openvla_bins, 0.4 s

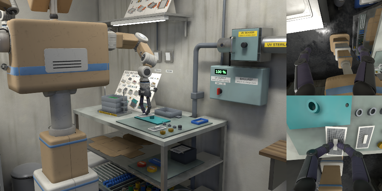R 11 96 1586, 1 98 17, 55 14 -82, 7, tips 0 -9 146, 0 14 146. L -746 -209 1538, 1 98 18, 82 -11 57, 126, tips 0 75 146, 0 -74 147. Base. Camera 458, -1 -98 -18

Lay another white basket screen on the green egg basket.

112 76 180 129 177 137 0 128 128 128 128 128 128 128 128 128 128 128 128 255 128 128 128 128 128 128 128 128 128
